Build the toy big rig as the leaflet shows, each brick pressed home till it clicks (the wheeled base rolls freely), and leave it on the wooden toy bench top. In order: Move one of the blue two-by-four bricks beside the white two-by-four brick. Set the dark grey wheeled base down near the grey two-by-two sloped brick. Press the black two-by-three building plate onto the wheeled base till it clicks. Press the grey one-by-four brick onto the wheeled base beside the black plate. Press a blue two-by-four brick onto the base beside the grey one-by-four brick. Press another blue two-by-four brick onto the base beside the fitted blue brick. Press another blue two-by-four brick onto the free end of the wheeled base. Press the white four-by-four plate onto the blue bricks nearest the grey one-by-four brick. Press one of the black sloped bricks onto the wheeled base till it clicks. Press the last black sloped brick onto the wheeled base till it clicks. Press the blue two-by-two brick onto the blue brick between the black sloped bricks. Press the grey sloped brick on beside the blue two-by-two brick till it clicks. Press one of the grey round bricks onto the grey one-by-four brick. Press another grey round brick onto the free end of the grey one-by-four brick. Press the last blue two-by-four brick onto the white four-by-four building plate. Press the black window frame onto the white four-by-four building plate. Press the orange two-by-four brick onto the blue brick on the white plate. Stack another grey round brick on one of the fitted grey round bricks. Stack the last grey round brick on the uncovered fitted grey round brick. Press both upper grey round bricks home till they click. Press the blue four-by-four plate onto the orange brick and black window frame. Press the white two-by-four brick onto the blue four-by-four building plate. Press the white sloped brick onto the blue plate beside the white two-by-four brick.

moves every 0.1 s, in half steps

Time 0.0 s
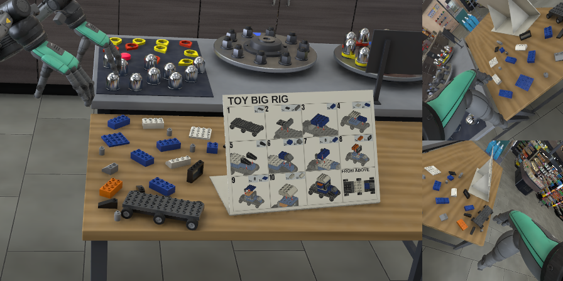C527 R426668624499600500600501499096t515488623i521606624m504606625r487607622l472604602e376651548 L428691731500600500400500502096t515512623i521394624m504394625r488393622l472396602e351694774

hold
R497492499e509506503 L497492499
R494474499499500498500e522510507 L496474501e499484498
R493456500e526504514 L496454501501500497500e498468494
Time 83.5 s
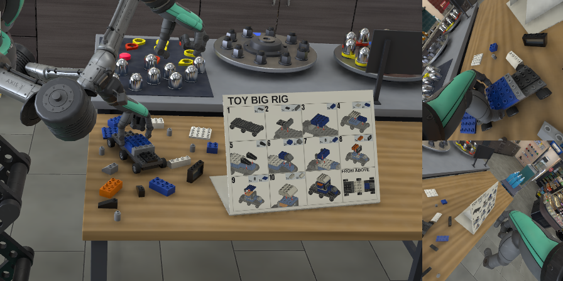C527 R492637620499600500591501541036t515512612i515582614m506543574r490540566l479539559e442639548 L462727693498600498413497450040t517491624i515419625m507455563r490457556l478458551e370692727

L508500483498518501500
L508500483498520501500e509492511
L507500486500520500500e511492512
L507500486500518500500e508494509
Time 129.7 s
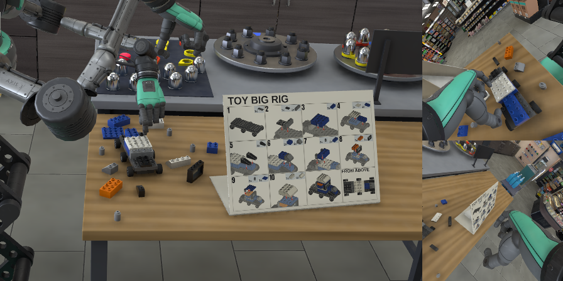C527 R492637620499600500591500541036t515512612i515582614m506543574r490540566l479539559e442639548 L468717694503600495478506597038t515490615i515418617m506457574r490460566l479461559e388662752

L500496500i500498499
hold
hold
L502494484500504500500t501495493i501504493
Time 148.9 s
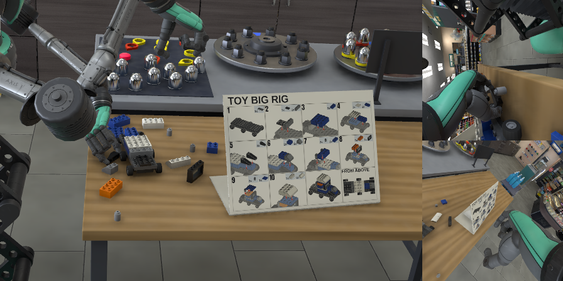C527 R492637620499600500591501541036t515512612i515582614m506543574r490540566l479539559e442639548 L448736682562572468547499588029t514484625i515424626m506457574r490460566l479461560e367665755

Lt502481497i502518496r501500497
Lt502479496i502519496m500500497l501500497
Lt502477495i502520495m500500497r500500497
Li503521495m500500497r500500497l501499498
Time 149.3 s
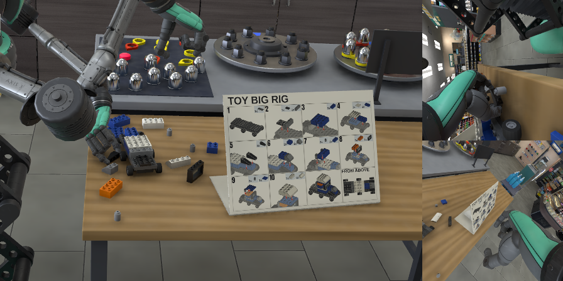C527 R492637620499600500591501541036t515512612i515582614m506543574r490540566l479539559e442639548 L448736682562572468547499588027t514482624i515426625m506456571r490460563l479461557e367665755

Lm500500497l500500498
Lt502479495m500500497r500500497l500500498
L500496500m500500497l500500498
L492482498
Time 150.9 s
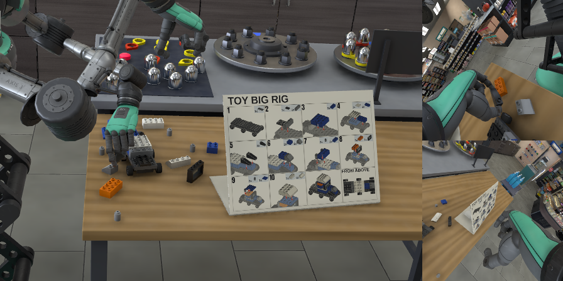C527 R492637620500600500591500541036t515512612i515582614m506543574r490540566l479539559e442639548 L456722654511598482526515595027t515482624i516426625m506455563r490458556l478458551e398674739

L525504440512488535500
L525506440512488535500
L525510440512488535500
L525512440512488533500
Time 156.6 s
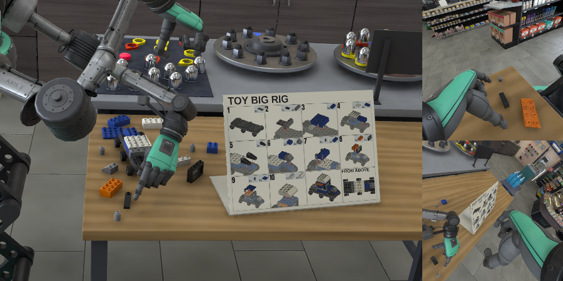C527 R492637619499600500591501541036t515512612i515582614m506543574r490540566l479539559e442639548 L472724628457590499497499600066t515510624i515402625m506456574r490460566l478461560e426668697

L497498502513470494500t500489500i500512493
L496496501513466494500t500491498i500511486
L494496502514466493500t500491493i501511485
L494498502516464494500t500488486i501511489
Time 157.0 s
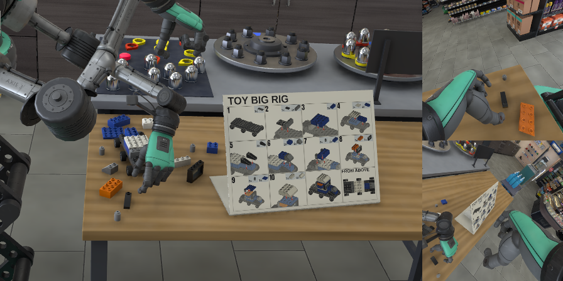C527 R492637620499600500591501541036t515512612i515582614m506543574r490540566l479539559e442639548 L471724629461592499474490596043t515496623i515420613m506456574r490460566l478461560e423670707

L494498502514464493500t501489484i502510495
L496498501514464493500t501489488i501510499
L496498501513464494500t501488494i501512500
L496498501513462494500t501489498i501507500e497494524
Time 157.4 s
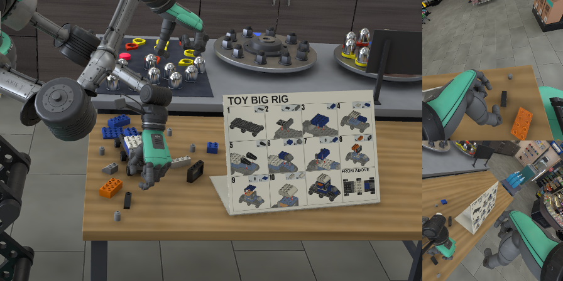C527 R492637620499600500591501541036t515512612i515582614m506543574r490540566l479539559e442639548 L470724629466594499449482584022t516481607i517432608m506456574r490460566l478461560e421670713

L494500502513462494500t501489499i500505500
L495498503513464494500t501493500i500503500
L494498502513464494500t501495500
L494500502513462494500t500501500i500502499
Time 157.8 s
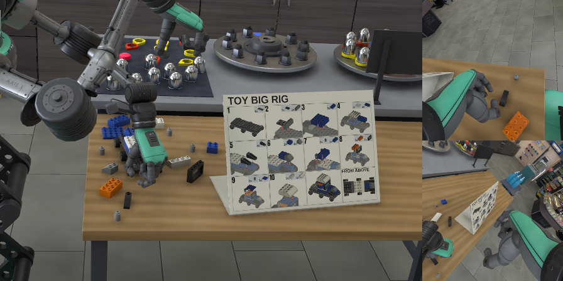C527 R492637620499600500591501541036t515512612i515582614m506543574r490540566l479539559e442639548 L469723630470595499428478566009t517470607i518438608m506456574r490460566l478461560e420669717

L496500501512462492500t500500499i501505498m500500498r500500499l501500499
L496498501510462493500t500499500i500501500m499500500r500500501l501500500
L496498501510462493500t500499500i500501500m499500500r500499500
L494500502510462493500t501494498i501504498m500500499r500499498l500500499
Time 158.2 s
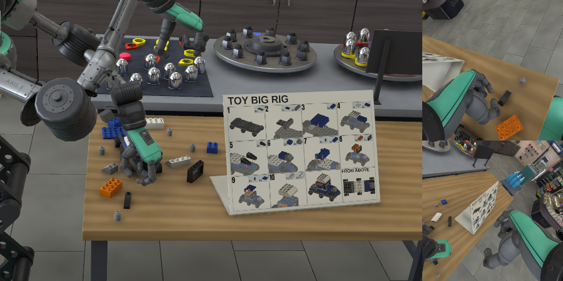C527 R492637620499600500591501541036t515512612i515582614m506543574r490540566l479539559e442639548 L469724630475597499412477542007t517470606i518440607m506457574r490460566l479461559e419671716

L494500502510464493500t500499500i500499500m500500501r500499500l500500501
L494500502510464493500t500498501r500500501
L496498501510462493500t500501501l500500501e504504481
L496498501507462493500
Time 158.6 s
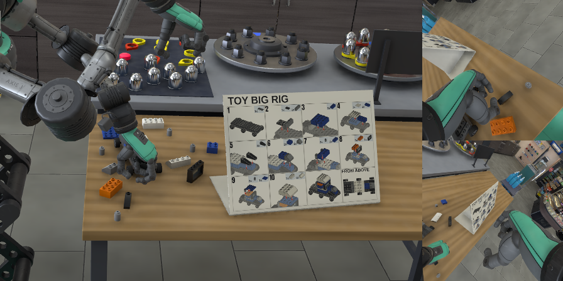C527 R492637620499600500591501541036t515512612i515582614m506543574r490540566l479539559e442639548 L467724630479598500403480515005t518468607i518439607m506457575r490459566l479461560e419672713

L496498501507462493500
L494500502508462494500
L497500502508462494500
L496500501507462493500
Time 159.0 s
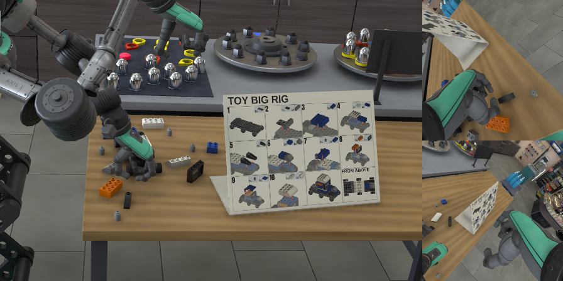C527 R492637620499600500591501541036t515512612i515582614m506543574r490540566l479539559e442639548 L467724631484599499402484487005t518468606i518439607m506457575r490459566l479461560e419675708

L494500502507462493500
L494500502506462494500
L496500501504462492500e501506468
L496500501504462492500
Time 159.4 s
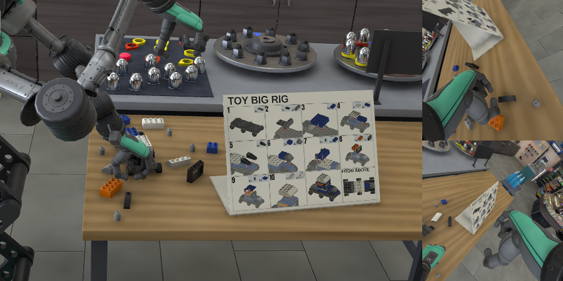C527 R492637619499600500591501541036t515512612i515582614m506543574r490540566l479539559e442639548 L466724631489599499409490459005t518468606i518439607m506457575r490459566l479461560e419677701

L497500502504462492500
L494502502504462495500
L496500501503462493500
L496500501503460493500
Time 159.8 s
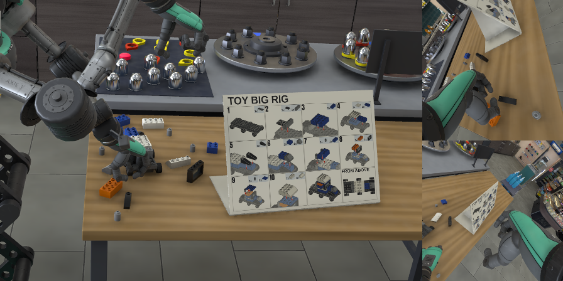C527 R492637619499600500591501541036t515512612i515582614m506543574r490540566l479539559e442639548 L465724631494600500424495436005t518468606i518439607m506457575r490459566l479461560e418679694

L496500501503462493500e507492471
L494502502503464493500e538456484
L498502504503466493500e549440491
L499502506501472494500e537452490
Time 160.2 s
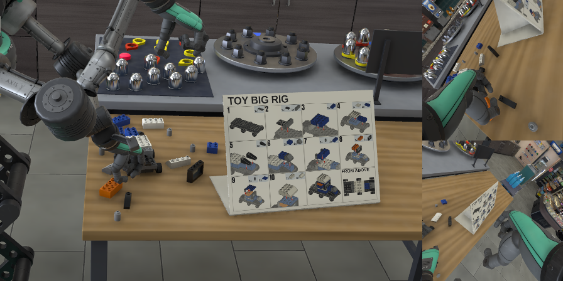C527 R492637619499600500591500541036t515512612i515582614m506543574r490540566l479539559e442639548 L464725631499600500443500418005t518468606i518439607m506457575r490459566l479461560e423672690

L499500503499480498500e521472491
L498498501500490500500
hold
L499500498500500500500
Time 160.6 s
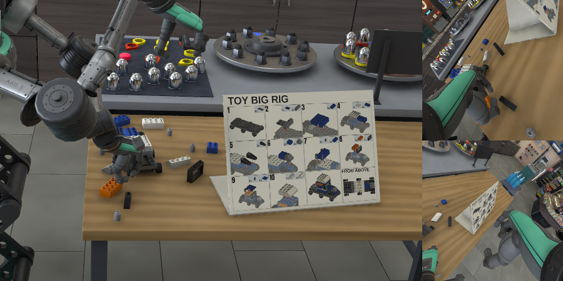C527 R492637619499600500591500541036t515512612i515582614m506543574r490540566l479539559e442639548 L464725632500600500451500413005t518468606i518439607m506457575r490459566l479461560e426669689

hold
L500502500
L498512501
L497526499
L497540499498498501500
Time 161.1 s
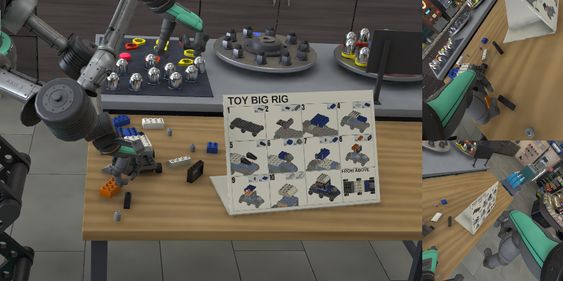C527 R492637620499600500591501541036t515512612i515582614m506543574r490540566l479539559e442639548 L464727632500600500451500413005t518468606i518439607m506457575r490459566l479461560e425670689

L497546499
L499538498e494506494
L499526498
L500512500
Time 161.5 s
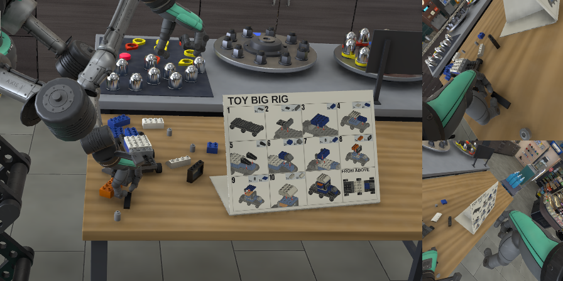C527 R492637619499600500591500541036t515512612i515582614m506543574r490540566l479539559e442639548 L464735631500600500452500412005t518468606i518439607m506457575r490459566l479461560e424672687

hold
hold
L500502500
L500504500i500499501
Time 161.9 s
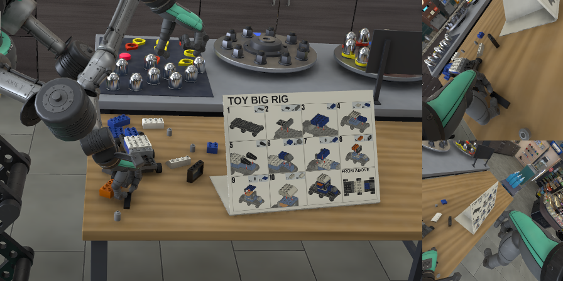C527 R492637620499600500591501541036t515512612i515582614m506543574r490540566l479539559e442639548 L464736631500600500452500412005t518468606i518439607m506457575r490459566l479461560e423672687

Li499499501
Li499499502
hold
Li499498502
Li499498502
L498500501
L498496501
L499496503i499498502
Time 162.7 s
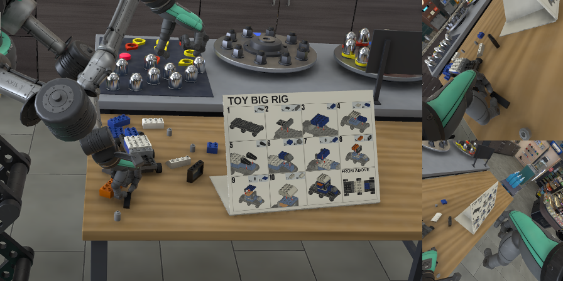C527 R492637619499600500591501541036t515512612i515582614m506543574r490540566l479539559e442639548 L464736631500600500452500412006t518468606i518438608m506457575r490459566l479461560e423672687

L499498503i499498502
L499504503
L498508501
hold
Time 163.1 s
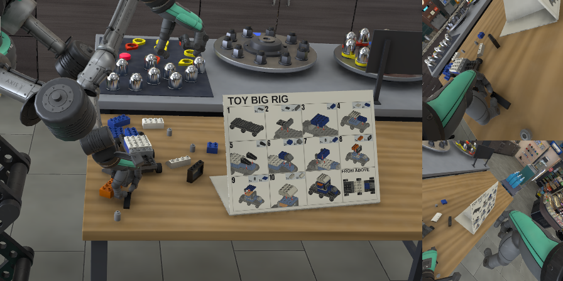C527 R492637619500600500591500541036t515512612i515582614m506543574r490540566l479539559e442639548 L464736632500600500452500412006t518468606i518439608m506457575r490459566l479461560e423672688

hold
L500502500i499499501
L498498501t500497500i500502501
Lt500495500i501505500
hold
